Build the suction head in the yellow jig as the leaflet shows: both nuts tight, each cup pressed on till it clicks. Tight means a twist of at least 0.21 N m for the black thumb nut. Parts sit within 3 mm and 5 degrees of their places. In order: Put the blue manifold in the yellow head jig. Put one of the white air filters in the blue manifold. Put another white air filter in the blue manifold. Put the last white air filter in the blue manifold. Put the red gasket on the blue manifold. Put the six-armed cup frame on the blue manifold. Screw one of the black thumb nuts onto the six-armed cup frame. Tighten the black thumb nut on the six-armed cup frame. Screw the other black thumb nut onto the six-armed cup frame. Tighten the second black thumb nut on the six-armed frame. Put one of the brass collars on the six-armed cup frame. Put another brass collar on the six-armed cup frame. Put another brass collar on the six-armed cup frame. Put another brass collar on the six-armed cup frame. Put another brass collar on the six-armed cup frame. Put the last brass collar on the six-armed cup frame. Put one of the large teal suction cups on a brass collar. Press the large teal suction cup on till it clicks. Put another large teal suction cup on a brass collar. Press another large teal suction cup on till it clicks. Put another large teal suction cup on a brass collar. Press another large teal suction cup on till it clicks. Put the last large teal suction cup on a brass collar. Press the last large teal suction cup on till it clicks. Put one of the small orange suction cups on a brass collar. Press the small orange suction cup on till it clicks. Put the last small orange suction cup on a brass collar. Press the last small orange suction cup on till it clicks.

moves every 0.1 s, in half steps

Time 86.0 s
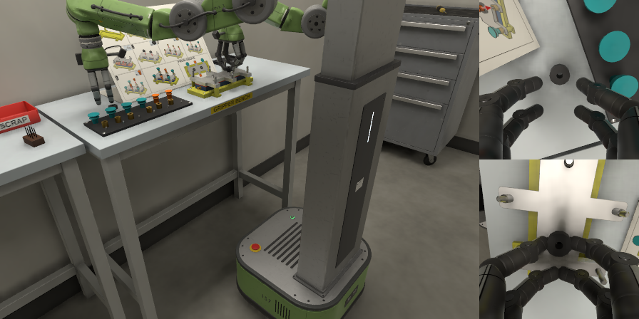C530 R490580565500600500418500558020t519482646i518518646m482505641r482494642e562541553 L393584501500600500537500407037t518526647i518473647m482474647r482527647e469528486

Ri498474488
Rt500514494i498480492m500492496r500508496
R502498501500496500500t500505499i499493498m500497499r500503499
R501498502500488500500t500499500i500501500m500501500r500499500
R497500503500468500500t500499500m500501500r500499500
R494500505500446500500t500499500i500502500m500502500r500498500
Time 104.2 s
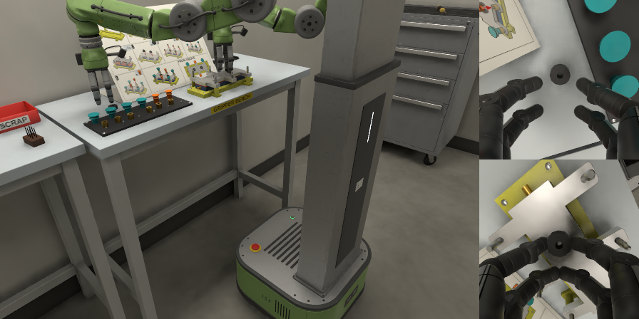C530 R483580560500600500523500403020t518482646i518519646m482505642r482494642e556541552 L393584501500600500537500407037t518526647i518473647m482474647r482527647e469528486

R505498518500620500500e497500503
R510498517502620501500e499500502
R515498515500620500500e506498502
R518498511500620500500
R518498509500620500500
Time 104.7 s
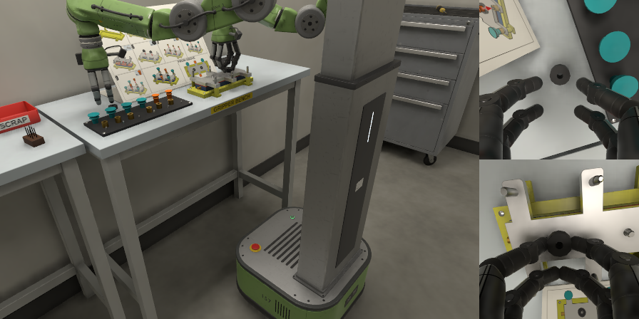C530 R485580565500600500418500443020t518482646i518519646m482505642r482494642e558541553 L393584501500600500537500407037t518526647i518473647m482474647r482527647e469528486

R519498506500620500500
R520498502500620500500
R520498497500616500500
R516498496500596500500
R512498495500570500500
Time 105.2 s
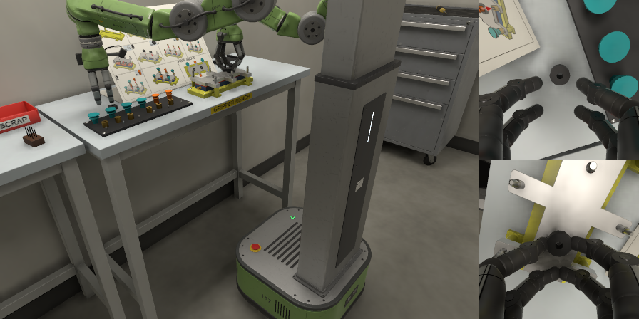C530 R489580566500600500408500540020t518482646i518519646m482505642r482494642e560546553 L393584501500600500537500407037t518526647i518473647m482474647r482527647e469528486

R507498496500538500500
R504498499500514500500
hold
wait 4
R502496501
hold
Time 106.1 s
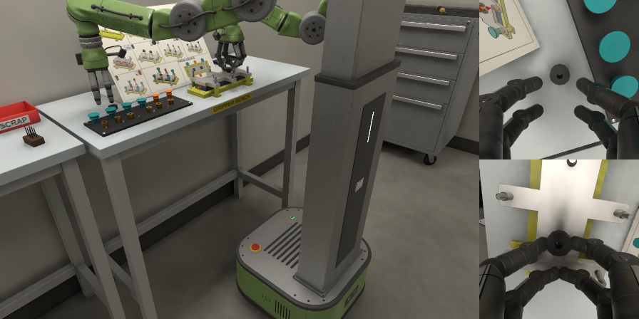C530 R490580565500600500417500555020t518482646i518519646m482505642r482494642e561546553 L393584501500600500537500407037t518526647i518473647m482474647r482527647e469528486

hold
R502498501500496500500t500513495i501481493m500493497r500508497
R499498502500488500500t500505499i500493498m500497499r500503499
R497498503498468499500t500499500i500501500m500501500r500499500
R494498505498442499500t500499500m500501500r500499500
R489498503499414502500t500499500i500502500m500502500r500498500
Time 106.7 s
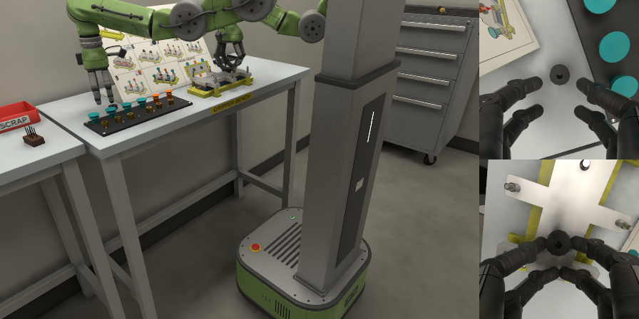C530 R489580566501600500406501534024t519480647i518520647m482507642r482493642e560544553 L393584501500600500537500407037t518526647i518473647m482474647r482527647e469528486

R487500502499394502500t500498500i500502500m500502500r500498500
R486500498500384500500t500495499i500505500m500508501r500492501
R485498496500382500500t500495499i500505500m500512503r500488503
R486498492499382502500t500497499i500503500m500512503r500488503
R489498488499382502500t500500501m500510503r500491503
